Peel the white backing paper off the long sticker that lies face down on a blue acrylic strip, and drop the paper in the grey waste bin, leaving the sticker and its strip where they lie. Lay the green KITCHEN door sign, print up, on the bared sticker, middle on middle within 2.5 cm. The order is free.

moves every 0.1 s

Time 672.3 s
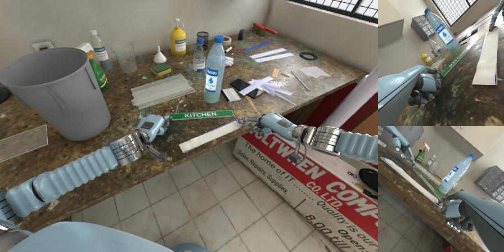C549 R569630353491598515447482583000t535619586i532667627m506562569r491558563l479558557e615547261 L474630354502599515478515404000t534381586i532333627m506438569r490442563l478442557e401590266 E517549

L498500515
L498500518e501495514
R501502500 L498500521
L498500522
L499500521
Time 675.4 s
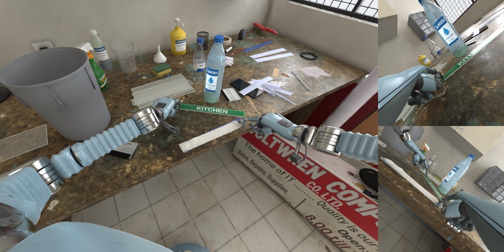C549 R569629353490598515447482583000t535619586i532667627m506562569r491558563l479558557e615547261 L484630377502599515478515404000t534381586i532333627m506438569r490442563l478442557e415590286 E517549

L525500496
L524500495
L524501495
L523500496
L519500496
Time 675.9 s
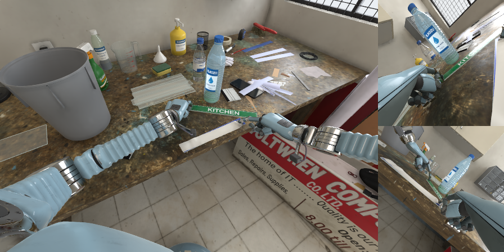C549 R569629353490598515447482583000t535619586i532667627m506562569r491558563l479558557e615547261 L497630375502599515478515404000t534381586i531333627m506438569r490442563l478442557e424595288 E517549

L516500497i501500501e510502504
L513500497e508500504
L509500499
hold
L501501499
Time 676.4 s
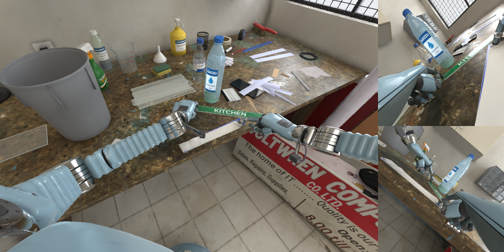C549 R569630353490598515447482583000t535619586i532667627m506562569r491558563l479558557e615547261 L503630374502599515478515404000t534381586i532333627m506438569r490442563l478442557e429596290 E517549

hold
hold
Ri500497502 L504500499i500500499
L508500499
L513500498i500501500
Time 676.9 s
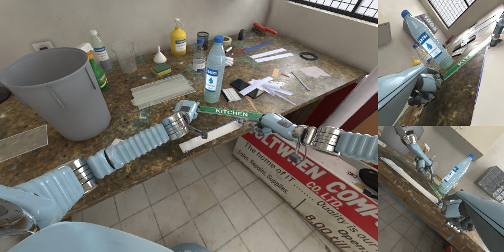C549 R569630354490598515447482583000t535619586i532667627m506562569r491558563l479558557e615547261 L505630373502599515478515404000t534381586i532332626m506438569r490442563l478442557e430597290 E517549

L517500497
L521500496i500502501
L524500496
L526500495
L526500495i500501501
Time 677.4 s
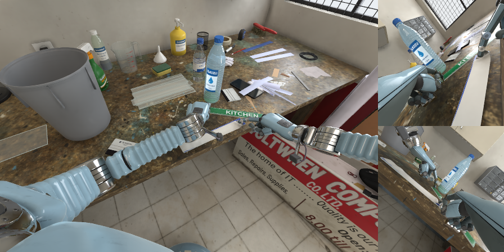C549 R569630353490598515447482583000t535619586i532667627m506562569r491558563l479558557e615547261 L518630371502599515478515404000t534381586i532333627m506438569r490442563l478442557e440599291 E517549

L527500495
L527501495e521501505
Ri499496502 L525500495
L523500496i500501501
L520500496
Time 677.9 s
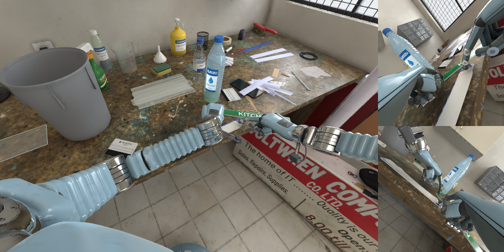C549 R569629353490598515447482583000t535619586i532666627m506562569r491558563l479558557e615547261 L530630369502599515478515404000t534381586i532333627m506438569r490442563l478442557e452600293 E517549

L517501497
L514500497
Ri500497502 L511500498
L507501499
L504501499
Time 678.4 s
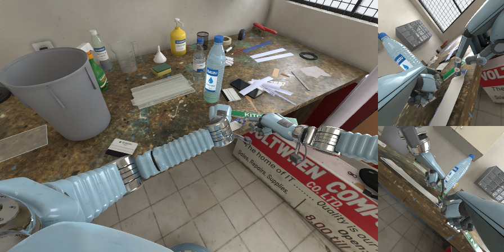C549 R569630353490598515447482583000t535619586i532667627m506562569r491558563l479558557e615547261 L537630367502599515478516404000t534381586i531333627m506438569r490442563l478442557e458600294 E517549

hold
hold
hold
L503501500
Ri500497502 L505501500i501501500
L506500499
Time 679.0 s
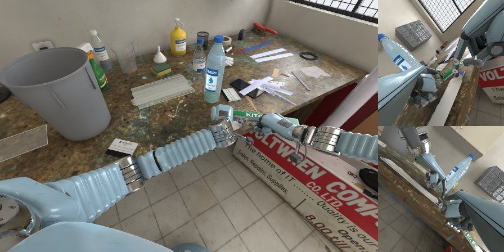C549 R569630354490598515447482583000t535619586i532667627m506562569r491558563l479558557e615547261 L539630367502599515478516404000t534381586i532333627m506438569r490442563l478442557e459600293 E517549

L505500499
L502499500
L498498501
hold
L499499500
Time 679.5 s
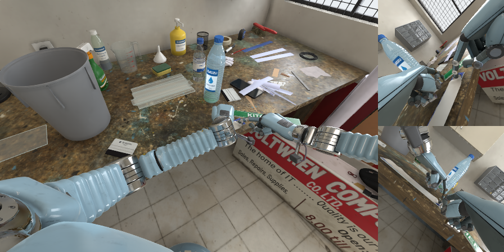C549 R569629353490598515447482583000t535619586i532667627m506562569r491558563l479558557e615547261 L539630367502599515478515404000t534381586i532334627m506438569r490442563l478442557e460600294 E517549

Li500499500
hold
L497497499
L483485495500501500500e482499502
Ri499497501 L468474489500502500500e465498501
L459476481500505500500
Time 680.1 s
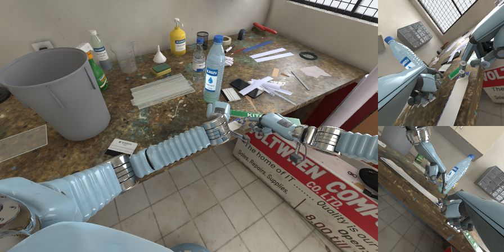C549 R569630353490598515447482583000t535619586i532667627m506562569r491558563l479558557e614547261 L532623364503599515477516404000t534381586i532333627m506438569r490442563l478442557e452600294 E517549

L456485474499509500500
L456493469499510500500
L457498467500510500500
L458500466500510501500e441487475
L458498465499509501500e441480474
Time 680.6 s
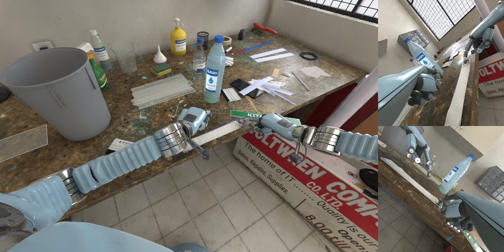C549 R569630353490598515447482583000t535619586i531667627m506562569r491558563l479558557e615547261 L509619348505599515460516410000t534381586i532333627m506438569r490442563l478442557e421597283 E517549

Ri500498502 L459496465499509500500e442474471
L459496465500509500500e443466468
L459500465500510500500e445458465
R500501500i500497502 L461505466499510500500e451455462
L468513471499508500500
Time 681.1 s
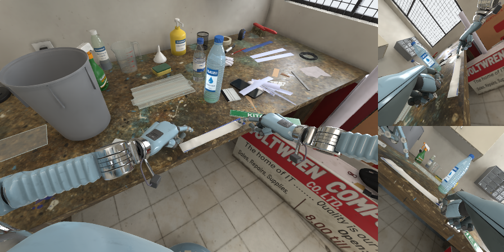C549 R569630353490598515447482583000t535619586i532667627m506562569r491558563l479558557e615547261 L487619330508599514445516418000t534381586i532333627m506438569r490442563l478442557e392578264 E517549

L477519479499506501500
Ri500497502 L485519486
L491515491
L496509496
L499503499
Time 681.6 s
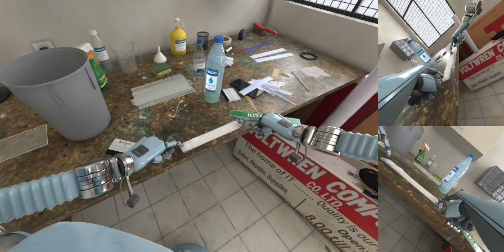C549 R569629354490598515447482583000t535619586i532667627m506562569r491558563l479558557e615547261 L480627322508599513441515421000t534381586i532333627m506438569r490442563l478442557e387573254 E517549

hold
hold
L500504500
L500508500
L500508500
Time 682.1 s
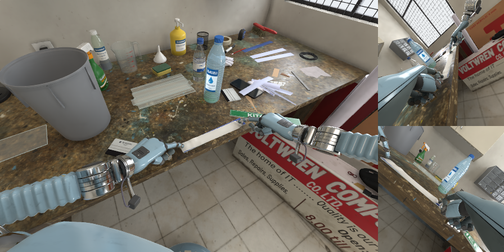C549 R569629353490598515447482583000t535619586i532667627m506562569r491558563l479558557e615547261 L480629322508599512441515421000t534381586i532333627m506438569r490442563l478442557e387574253 E517549

L500507500
Ri500497501 L500505500
L499504500500500500500i499501500
Ri500497501 L499504500i499502501
hold
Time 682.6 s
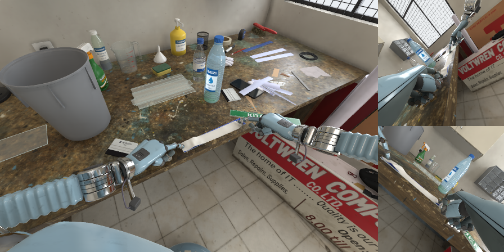C549 R569630354491598515447482583000t535619586i532666627m506562569r491558563l479558557e615547261 L480630322509599513441516421000t534381586i532331625m506438569r490442563l478442557e388576252 E517549

Li499503502
Li500504503
hold
R500499501 Li500505503
R500497502
R501496503 Li499505503
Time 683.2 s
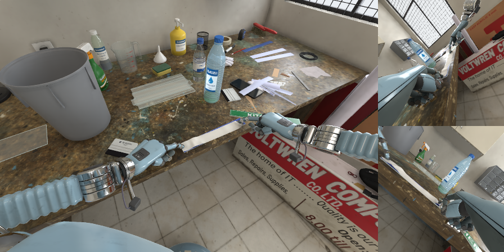C549 R569629354491599514447483583000t535619586i532664628m506562569r491558563l479558557e614546261 L480630322509599514441516421000t534381586i532332626m506438569r490442563l478442557e388576251 E517549

R501495503i500500501 Li499505503
R502495504i500502500 Li499506503
R503497504i500502499
R504498504
R505497503i500501499 Li500505503
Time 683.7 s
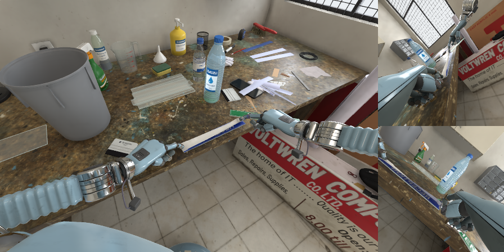C549 R571627356491599514447483583000t535619586i532666627m506562569r491558563l479558557e614544263 L480630322509599514441516421000t534381586i532333626m506438569r490442563l478442557e388576251 E517549

R505497502 Li500506504
R505498503
R503499502
Ri499500500
hold
hold
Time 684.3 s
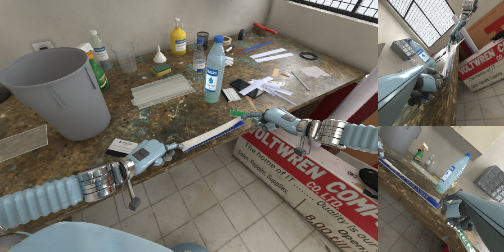C549 R572626356491599514447483583000t535619586i532667627m506562569r491558563l479558557e613542264 L480630322509599514441517421000t534381586i532333627m506438569r490442563l478442557e388576251 E517549

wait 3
R502501500
R504502500 Li499506504
R504502501
R504502502
R504502502
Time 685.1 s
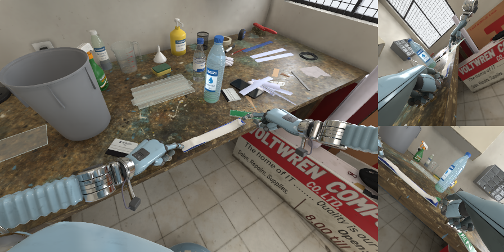C549 R574627357491599514447483583000t535619586i531667627m506562569r491558563l479558557e613543264 L480630322510599514441517421000t534381586i532333628m506438569r490442563l478442557e388576251 E517549

R504501501 Li499505503
R504500501
hold
hold
Li500505502
R501497500
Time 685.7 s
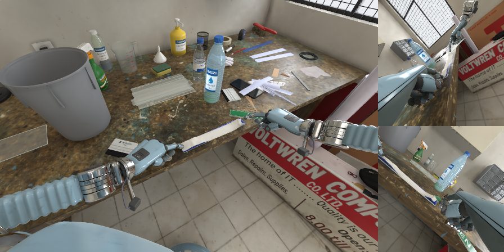C549 R576628357491599514447483583000t535619586i531667627m506562569r491558563l479558557e613543265 L480630322510599514441517421000t534381586i531333628m506438569r490442563l478442557e388576251 E517549

R510482503
R519465505500501500500
R522462507498507500500
R521470507497513500500
R521479509496516499500 Li500505503
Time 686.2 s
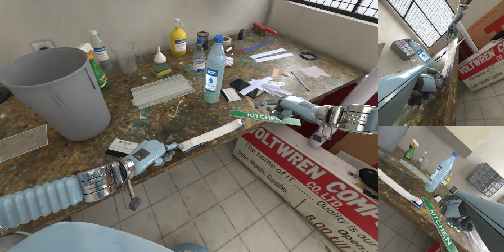C549 R585613360492599513455485588000t535619586i531667627m506562569r491558563l479558557e614530263 L480630322509599514441517421000t534381586i532333627m506438569r490442563l478442557e388576251 E517549

R520486509496517499500
R519492510496517500500
R519497510497517500500
R520501511497517499500
R520505511496517499500
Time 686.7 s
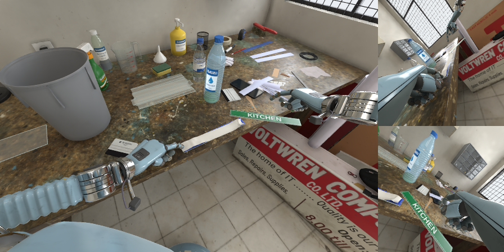C549 R596609365496600508486492599000t535619586i531667627m506562569r491558563l479558557e614526263 L480630322509599514441517421000t534381586i532333627m506438569r490442563l478442557e388576251 E517549

R518509511496517499500
R518511512497517499500
R516511510498515500500 Li499505504
R513509509498512500500
R510508507498509499500
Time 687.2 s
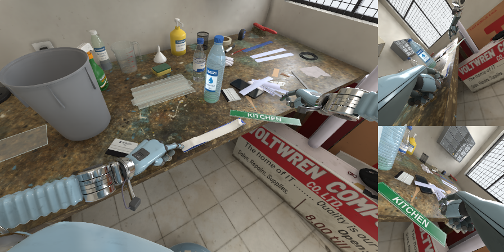C549 R604614370498600502513498599000t535619586i531667627m506562569r491558563l479558557e611532268 L480630322509599514441517421000t534381586i532333627m506438569r490442563l478442557e388576251 E517549

R507505505499506499500
R503503503 Li500504502
Li500503502
hold
Li500504502
Li500503501
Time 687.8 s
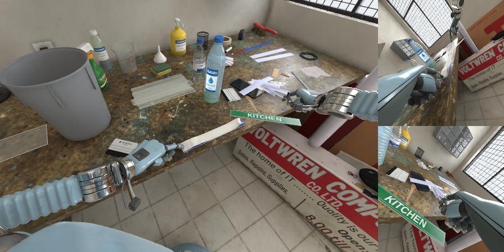C549 R607616372499600501520499598000t535619586i531667627m506562569r491558563l479558557e610533270 L480630322509599514441517421000t534381586i532333627m506438569r490442563l478442557e388576251 E517549

Rt500494510i499498500m500500505
Rt497475529i497495501m499509529r500501502 Li500505502
Rt490439541i496495500m500544555r500502504l501500502
Rt485420531i496493500m501576551r500504507l501501504
Rt485433512i497495499m502579526l501501503 Li499505503
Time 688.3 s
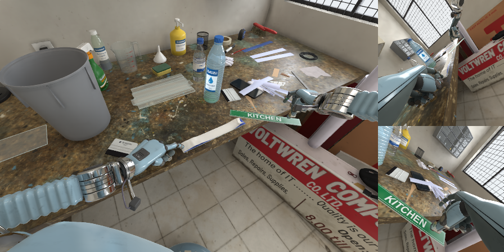C549 R607616372499600501520499598071t523551630i527658628m506619629r491561568l479558560e610533270 L480630322509599514441516421000t534381586i532333626m506438569r490442563l478442557e388576251 E517549

Rt491462500i498495500
R500500500t495482497m500523497r499501502l500501501 Li499505504
Ri500499500r499501502
Rt499496498l501501501
Rt500498499l501501501
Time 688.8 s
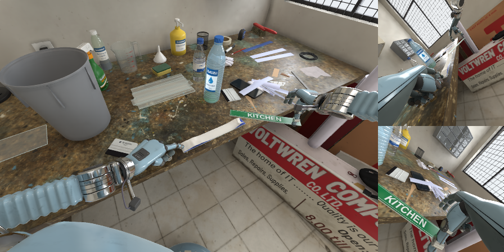C549 R607616372499600501520499598108t516523627i526655627m507655628r490563571l479560562e610533270 L480630322509599514441517421000t534381586i532333627m506438569r490442563l478442557e388576251 E517549

R500500500l501501501
Rt500506500i500493500m500493500
R502502499t500509502i500488500m500489500 L499502500
R503504499t500511501i500488500m500488500 L499501500
R502505500t500509500i500488500m500488500 Li500505502
R500505501t500512500i500488500m500488500
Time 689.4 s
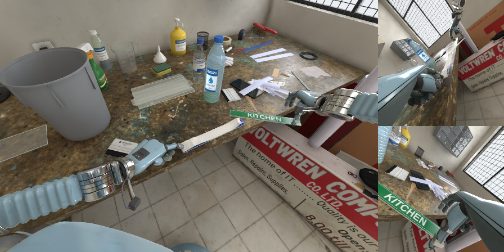C549 R608617371499600501520499598093t516533628i526642627m507643627r490563572l479560562e610534269 L480630322509599513441516421000t534381586i532334628m506438569r490442563l478442557e387576252 E517549

R500505500i500488500m500488500
R500506500i500490500m500490500
R500506500t500505499i500495500m500495500
R499506500t500506500i500497500m500497500
R499505500t500501500
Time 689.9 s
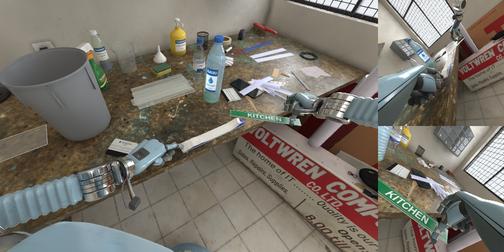C549 R607621372499600501520499598066t516544628i525627627m507628627r490563572l479560562e609537270 L480630322509599513441516421000t534381586i532334627m506438569r490442563l478442557e387576252 E517549

R500505500t500505500i500495500m500495499r500500497l501500498 Li499503502
R501505500i500499500m500499500r501500500l501500500
R500505500i500501500r500500501
R500504500t500501500i500502500 Li500503502
R500503500t500503500i500498500m500498500r500500498l501501499
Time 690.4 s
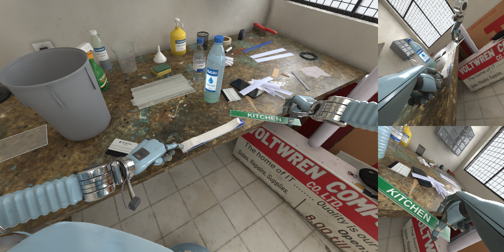C549 R608624372499600501520499598060t516549628i526626627m507626627r491563572l479560562e609539270 L480630322509599513441516421000t534381586i532334627m506438569r490442563l478442557e387575252 E517549

R500502500t500499500i500501500m500501500r499500500l501500500
R499502500t500503500i500498500m500499500r500500499l501500499 Li500502502
Rt500502500i500502500m500502500r500500501l501500501
Rt500502500i500501500
Li500502501
Li500501500
R501500500t500504500i500496500m500496500
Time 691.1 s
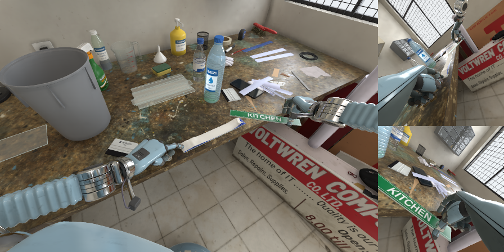C549 R607624372499600501520499598058t516552628i526626627m507627627r491563572l480560562e609540270 L480630322509599513441516421000t534381586i532333627m506438569r490442563l478442557e387575252 E517549

R502501500 Li499502501
R502502501m500496500 Li499503501
R501504501m500499500r500500499
R500505500t500498500r499500500 L499501500
R500506500t500501500i500498500m500498500r500500499l500500499
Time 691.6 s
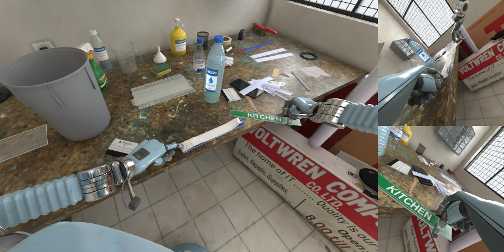C549 R608626372499600501520499598051t516555628i526622627m506622627r491563572l480560562e609541270 L480630322509599513441516421000t534381586i532333627m506438569r490442563l478442557e387575252 E517549

R500505500t500504500i500497500m500497500r500499496l501500497 Li500503502
R500504500t500505500i500496500m500496500l501500496
R500503500t500500499i500501500m500501500r500500501l501500502
R500502500l500500502
R500502500i500503500
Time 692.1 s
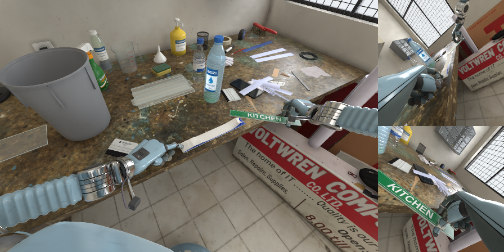C549 R608628372499600501520499598046t516557628i526620628m506620627r491562570l479560561e608543271 L480630322509599513441516421000t534381586i532333627m506438569r490442563l478442557e387575252 E517549

Rt500499500l501500501
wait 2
Rt500501500i500499500m500499500
R500499499t500502500
Rt500504500i500498500m500498500r500500497l500501498 Li500502502
Rt500505500i500495500m500495500r499500500l500501500
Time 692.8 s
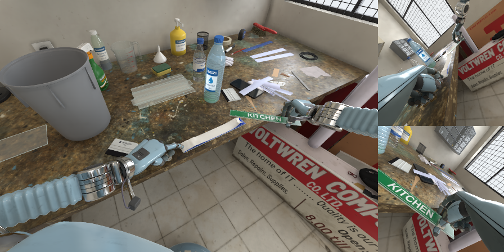C549 R608628372499600501520499598044t516559628i526620627m506620627r491563570l479561561e608543271 L480630322509599513441516421000t534381586i532333627m506438569r490442563l478442557e387575252 E517549

R500500499t500504499i500495500r500500501
Rt500504499i500495500m500495500 Li500503502
R500500500t500499500i500499500m500499500
Rt500502500i500498499m500498499r500500498l501500499
Rt500506500i499496499m500496499r500499496l501500496
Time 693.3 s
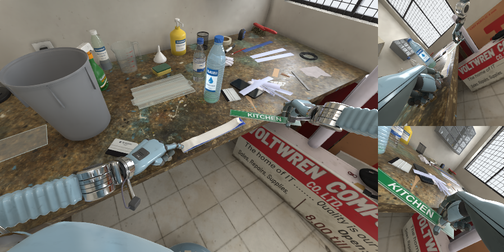C549 R608628372499600501520499598038t516561627i526616627m506616627r491563571l479561562e608543270 L480630322509599513441516421000t534381586i532333627m506438569r490442563l478442557e387575252 E517549

Rt500509500i499495500m500495499
Rr500500496l501500496
Rt500509499i500494500m500494499r500500496l501500497
Rt501511498i500491499m500491499r499500496l501500497
Rt501508498i500492499m500492499r499500496l500500497
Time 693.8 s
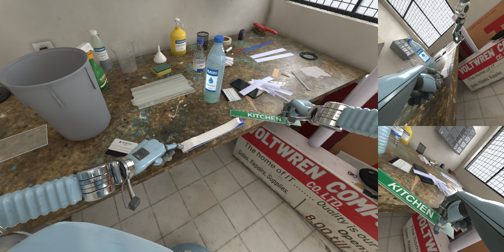C549 R608628372499600501520499598035t516563627i526615628m507615627r491562565l479561556e608543270 L480630322509599513441516421000t534381586i532333627m506438569r490442563l478442557e387575252 E517549

Rt501506499i500494500m500494500r499500496l500500497 Li499503501
Rt501509499i499493499m500493499r500500496l500500497
Rr500501497l500501497
Rr500501498
Rr499502498l500501498
Ri500494499
R500499500m500494499 Li500502502
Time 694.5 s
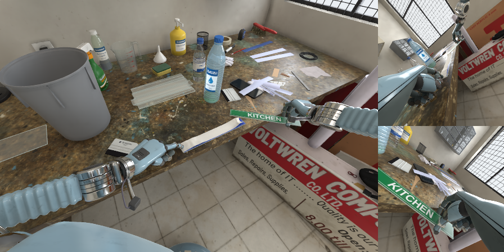C549 R608628372499600501520499598035t516563627i526614627m507615628r490563559l478563551e608543270 L480630322509599513441516421000t534381586i531334627m506438569r490442563l478442557e387575252 E517549

R500498500r500502499
R500497500t500508499
R500497499
R500495499
R500494500t501508499
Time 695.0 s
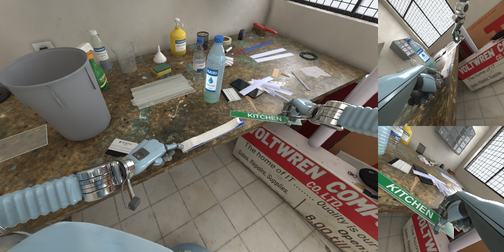C549 R608627371499600501520499598035t516563627i526614627m507615628r491565558l478563551e609542270 L480630322509599513441516421000t534381586i532333627m506438569r490442563l478442557e387575252 E517549

R500494500 Li500503501
R500494500
R500495500
R500497500
hold
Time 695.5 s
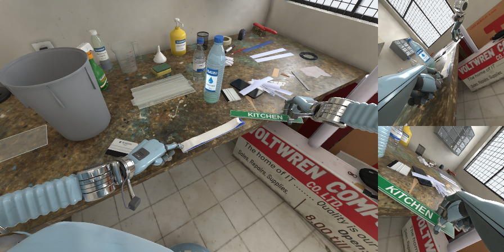C549 R608624371499600501520499598035t516563627i526614627m507615628r491565558l478563551e609540270 L480630322509599513441516421000t534381586i532333627m506438569r490442563l478442557e387575252 E517549

hold
hold
R499503500
R499506500t499499500i500502500m500501500r500499514l502498512
R500508500i500504501
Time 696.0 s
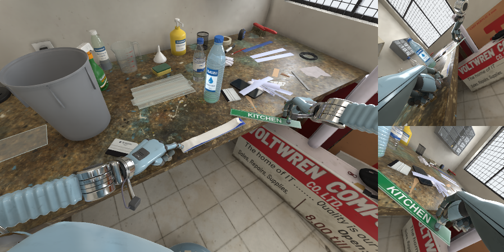C549 R608626371499600501520499598024t517569626i526610627m507610627r491564561l479562553e609541270 L480630322509599513441516421000t534381586i532333627m506438569r490442563l478442557e387575252 E517549

R501506500
Rt500498500
hold
L500500500500500500500i500502502
hold
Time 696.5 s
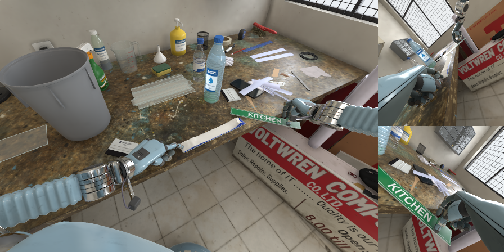C549 R608627372499600501520499598030t516566626i526613628m507612627r491564572l479561563e609542270 L480630322509599513441516421000t534381586i532334627m506438569r490442563l478442557e387575252 E517549

R500499500
R500498500
R500498500
R500498500
R500497500
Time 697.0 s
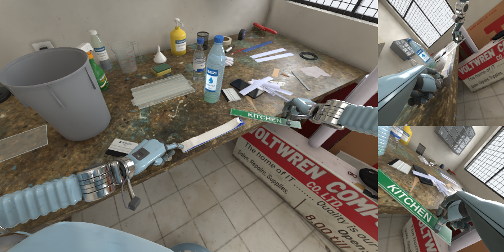C549 R608626372499600501520499598030t516566626i526613628m507612627r491564572l479561563e609542270 L480630322509599513441516421000t534381586i532334628m506438569r490442563l478442557e387575251 E517549

R500497500 Li500501500
R500497500
R500497500t500495501i500504500m500505500
hold
R500499500t500494501i500506500m500506500
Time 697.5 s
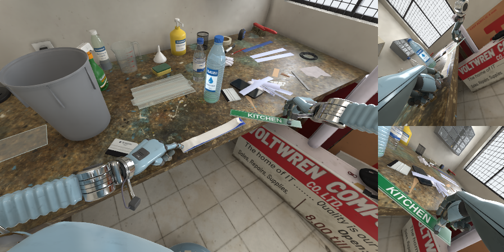C549 R608625372499600501520499598037t516562627i526616628m507616627r491564572l479561563e609541270 L480630322509599513441516421000t534381586i532334627m506438569r490442563l478442557e387575252 E517549

R500499500t500494500i500506500m500506500
hold
hold
Rt500496500i500503500m500503500
hold
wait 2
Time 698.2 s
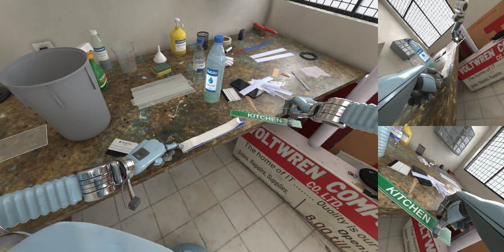C549 R608625372499600501520499598052t516555628i526624628m507624627r491564572l479561563e609541270 L480630322509599513441516421000t534381586i532334627m506438569r490442563l478442557e387575252 E517549

Li500500501
hold
hold
R496502497503501496500 Li500500499
R492502495507503492500 Li499501500
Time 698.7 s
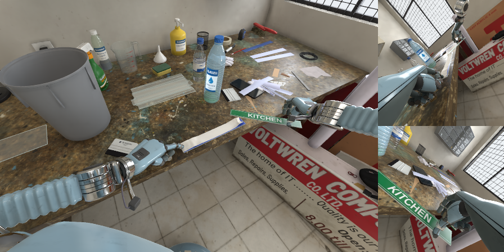C549 R607626371503600504521496598052t516555628i526624628m507624627r491564572l479561563e610543268 L480630322509599513441516421000t534381586i532333627m506438569r490442563l478442557e387575251 E517549

R492501495509503491500 Li500500499
R492500496509503491500 Li499501500
R491501497509503491500 Li500501500
R491502497509503492500
R495505497505502495500 Li500501501
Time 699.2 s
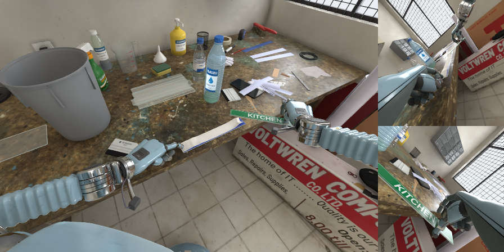C549 R603626370519596519524477594052t516555628i526624628m507624627r491564572l479561563e612555263 L480630322509599513441516421000t534381586i532333627m506438569r490442563l478442557e387575252 E517549

R498509499
R500510500
R500508500501500500500
R499505500
R500504499
